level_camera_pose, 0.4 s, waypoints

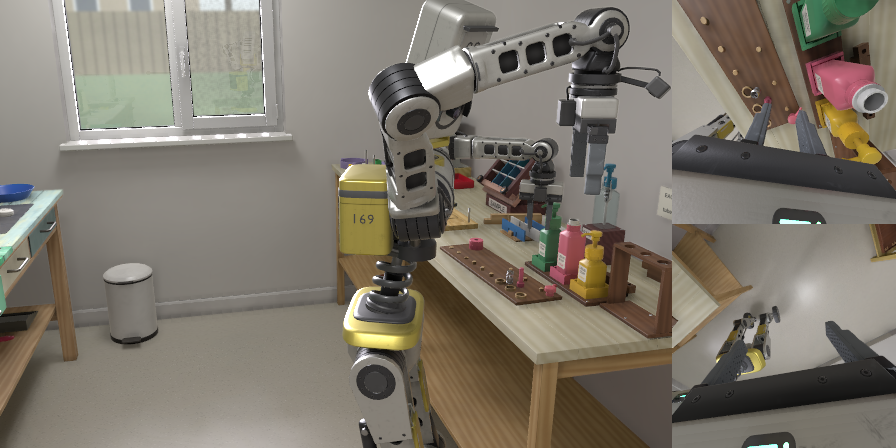R 368 204 920, 0 100 0, -18 0 -98, 110. L 557 505 1678, 0 100 0, 93 0 -36, 36. Base. Camera 1534, 0 28 96, 100 1 0
R592551480500600500482500402110 L639626670500600500593500464036 B500500500

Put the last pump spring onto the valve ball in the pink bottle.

L621652668500600500597500474036
